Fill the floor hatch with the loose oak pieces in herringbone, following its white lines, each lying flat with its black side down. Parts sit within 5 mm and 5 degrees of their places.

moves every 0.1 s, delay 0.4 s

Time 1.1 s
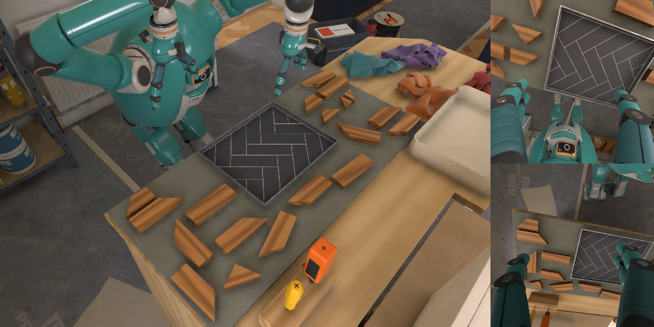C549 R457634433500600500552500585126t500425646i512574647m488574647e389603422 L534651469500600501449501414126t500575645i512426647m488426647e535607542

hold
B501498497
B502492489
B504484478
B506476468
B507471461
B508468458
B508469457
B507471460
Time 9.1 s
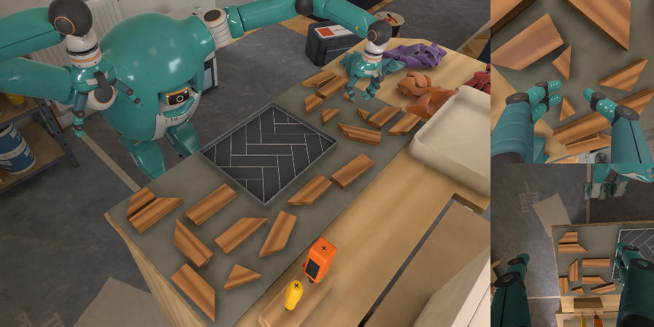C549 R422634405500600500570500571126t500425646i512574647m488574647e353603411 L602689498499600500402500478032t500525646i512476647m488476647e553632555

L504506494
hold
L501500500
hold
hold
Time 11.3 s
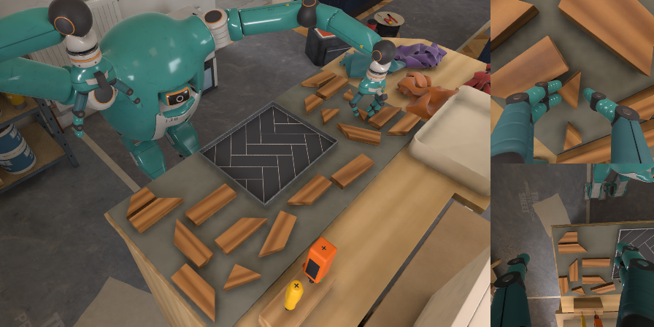C549 R422634405500600500570500571126t500425646i512574647m488574647e353603411 L606701490500600501402500481032t500525646i512476647m488476647e555638545

L503493501
L503493501
L502495500
L501498500
hold
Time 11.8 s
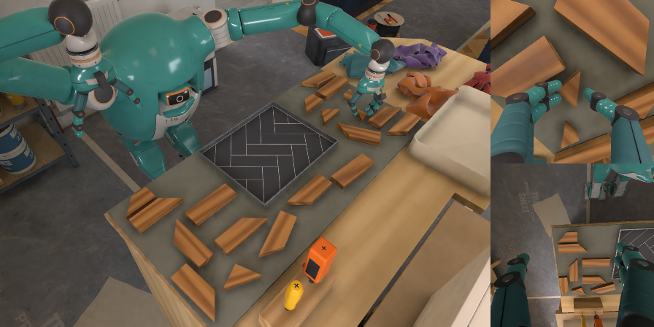C549 R422634405500600500570500571126t500425646i512574647m488574647e353603411 L605700490500600501402500481032t500525646i512476647m488476647e555637546

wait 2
L499503500500501500500
L498507500
L499510500500501500500e500501500
L500510500e500500499
L500506499
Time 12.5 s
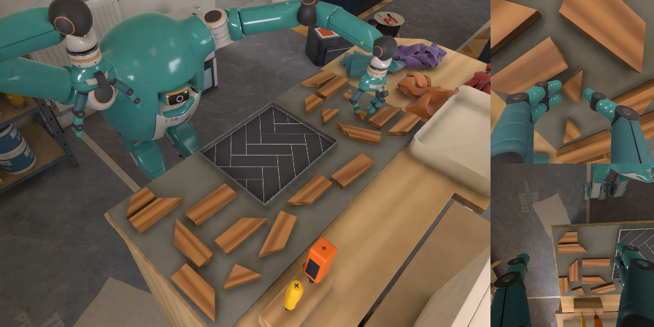C549 R422634405500600500570500571126t500425646i512574647m488574647e353603411 L606697490500600501402500481032t500525646i512476647m488476647e555636545

hold
hold
hold
Lt500494500i500505500m500505500
hold
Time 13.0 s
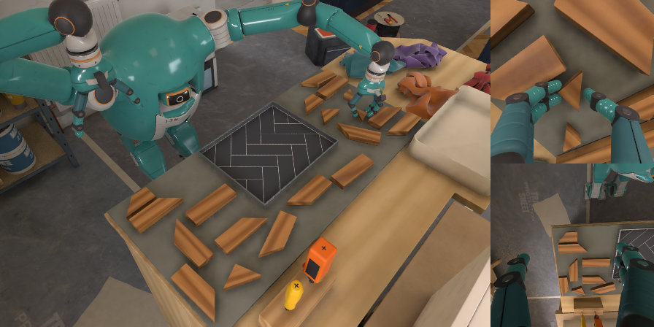C549 R422634405500600500570500571126t500425646i512574647m488574647e353604411 L605702490500600501402500482032t500525646i512476647m488476647e555637545

Lt500494500i500505500m500505500
Li500505500m500505500
Lt500497498i500502499m500502499
Lt500492497i500505498m500506498
Lt500487495i500509497m500509497
Lt500486495i500510497m500510497
hold
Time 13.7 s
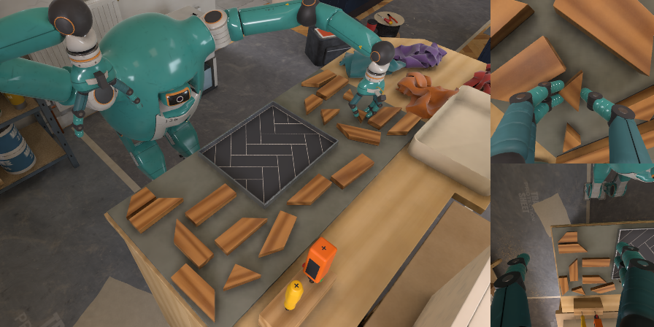C549 R422634405500600500570500571126t500425646i512574647m488574647e353604411 L605702490500600501402500482023t500520646i512480647m488480647e555637545

Lm500510497
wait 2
R499503500500498500500t500508500i500492500m500492500 L500494500
R499507499500496500500t500512500i500488500m500488500 L500486500
R498511499500493500500t500511500i500489500m500489500 L498477499500499501500
R497516498500491500500t500509499i500490499m500490499 L495472497500498501500
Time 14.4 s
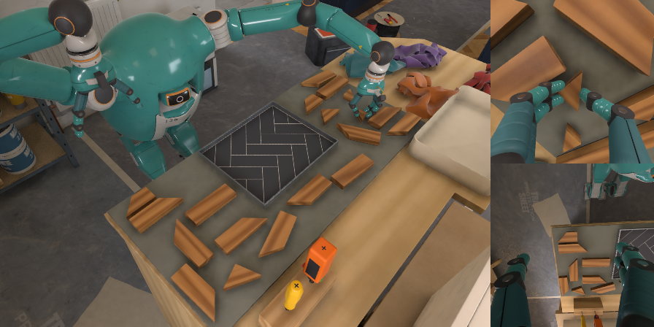C549 R422634405500600500570500571126t500425646i512574647m488574647e353604411 L605702490500600501402500482020t500518645i512481646m488481647e555637545

R496521498500487500500t500507500i500489500m500489500 L487477490500497501500
R495524498500484500500t500506500i500489500m500489500 L477487483500496502500
R495526498500482500500t500506500i500488500m500488500 L466495475500495503500
R495526497500481500500t500507500i500489500m500489500 L459498470499494503500
R496526497500480500500t500507500i500489500m500489500 L456500469499493503500
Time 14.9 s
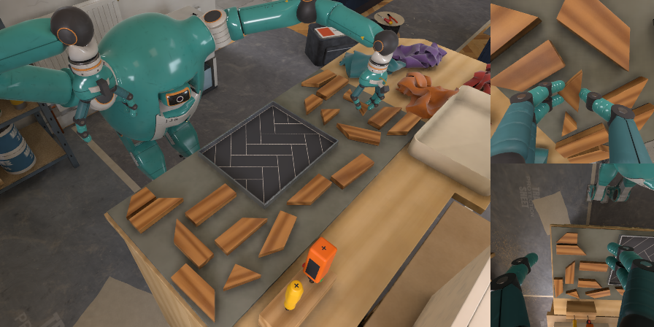C549 R421640405500600500561500579102t500439646i512558647m488558647e352608408 L604691489499600500402499480020t500518645i512481646m488481647e555634545

R496525497500480500500t500508500i500488500m500488500 L456500469499493503500e498494492
R497525497500480500500t500508500i500495500m500495500 L456500468499493503500e498493487
R497525497500480500500t500509500i500495500m500495500 L455500468499492503500
R497525497500480500500t500509500 L455500469499492504500
R498524497500481500500t500509500e500527492 L456500468498492504500
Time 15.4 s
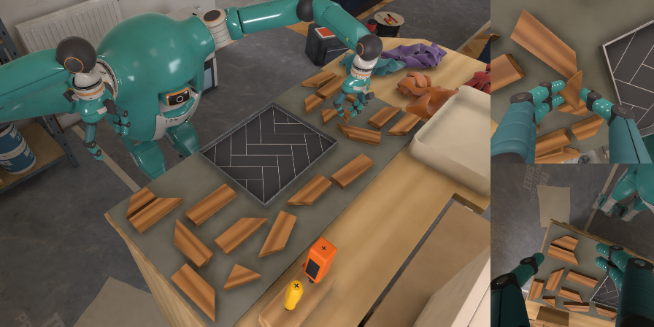C549 R419654403500600500530500595076t500449646i512542647m488542647e350622398 L584689474495600499405495469020t500518645i512481646m488481647e554632543

R499524497499481500500t500507499i500492499m500492499e497517498 L456500468498492503500
R500524497499481500500t500502500i500499500m500499500e493512501 L455500469498492503500
R501523497500481500500t500501500e494508502 L456499469498492503500
R502522496500482500500e496506502 L456500469498492504500
R504519496500484500500 L456500468498492504500
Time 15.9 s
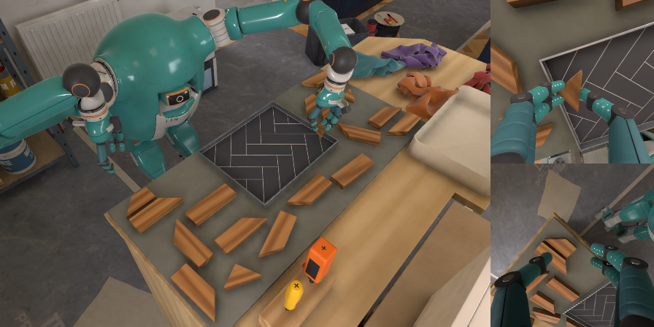C549 R417667402500600500493500600056t500462646i512535647m488535647e350638392 L559689457490599496411489456020t500518645i512481646m488481647e553630534

R506516496500486500500 L456500468498492503500e490495471
R507514496500488500500 L455500468498492502500
R509514496500488500500 L455500469497492502500
R513515495500486499500 L456500469497493503500
R515516494500485499500 L456500469498494503500
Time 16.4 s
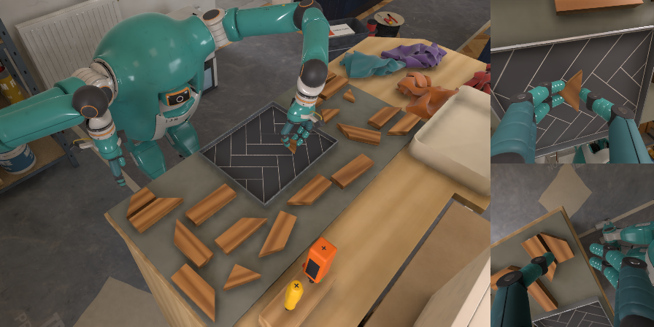C549 R418679400500600500460500592053t500464646i512534647m488534647e347642392 L535689439485598491419483443020t500518645i512481646m488481647e551629521

R514516494500486500500 L459503471498494502500
R512515494500488500500 L463506474498494502500e483499474
R510511496500491499500 L473508481498496501500
R507508497500494499500 L483509488499498501500
R504504499500497499500 L492506494
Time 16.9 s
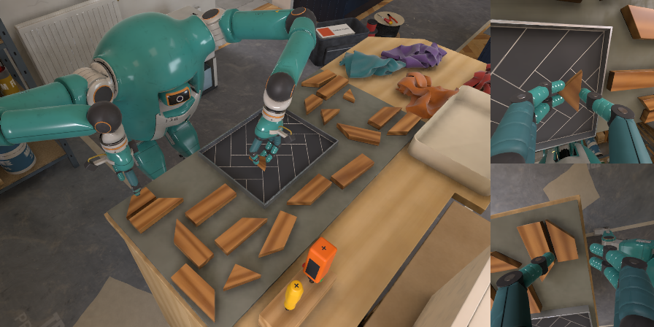C549 R424688397500600500438499578053t500464646i512534647m488534647e349633394 L511690422483597485428477434020t500518645i512481646m488481647e543627504

R502501500
hold
hold
hold
R499505502
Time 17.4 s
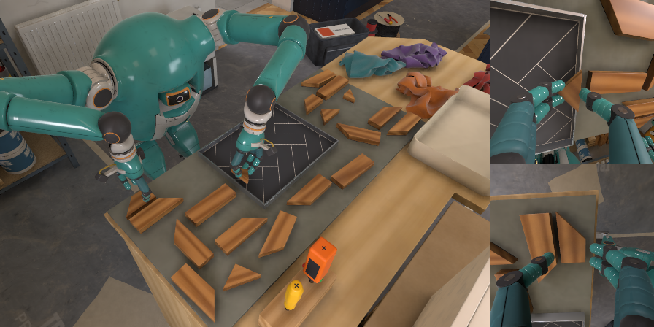C549 R428692395500600500429500570053t500464646i512534647m488534647e355618398 L500693414482597483433475431020t500518645i512481646m488481647e537628494

R497509504
R497512504
R498512502
R499510501
R500508501
R499504502
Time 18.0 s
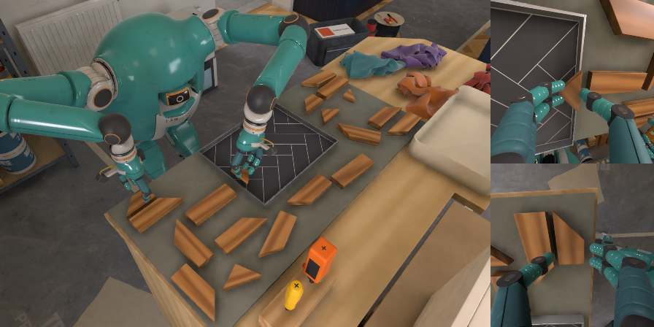C549 R427695397500600500429500570053t500464646i512534647m488534647e355619397 L500693414482597482432475431020t500518645i512481646m488481647e537628494

R497501503
R495500504
R495500505
R495501505500500501500
R496501504
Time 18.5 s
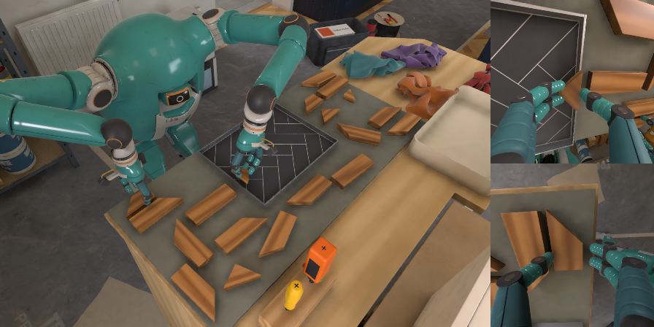C549 R427699398500600500429500570054t500464646i512534647m488534647e355619397 L500693414482597482432475431020t500518645i512481646m488481647e537628494

R498499502
R501498498t500502500e500503498
R503496496e504494501
R504496496e506487503
R504495496e504489503
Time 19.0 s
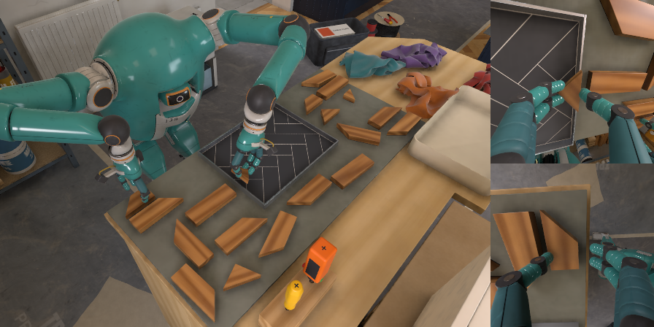C549 R425699400500600500429500570055t500463646i512534647m488534647e352625396 L500693414482597482432475431020t500518645i512481646m488481647e537628494

L500500500t500488496i500510497m500511496
hold
hold
hold
R501501499500499500500
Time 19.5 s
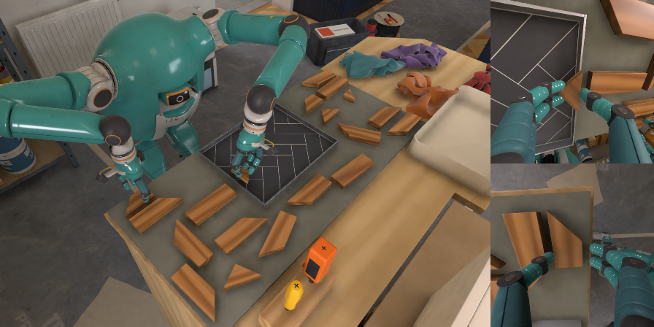C549 R426697398499600500429499570053t500465646i512534647m488534647e353622396 L500693414482597482432475431020t500518645i512481646m488481647e537628494

R501502497
R501504497500499500500
R500506499
R500507500
R500506500
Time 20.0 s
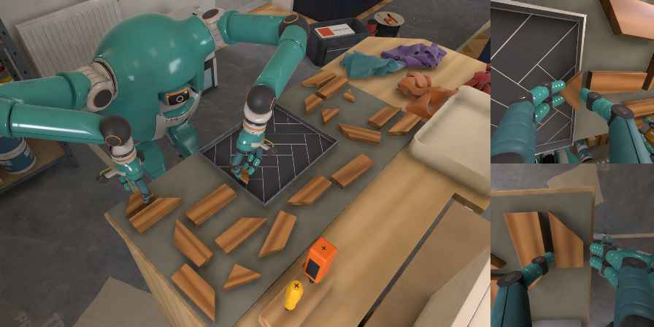C549 R426697398499600500428499569053t500465646i512534647m488534647e354622396 L500693414482597482432475431020t500519645i512481646m488481646e537628494

R499503502
R497502503t500499500
R496501504t500499500
R496500504
R498497502
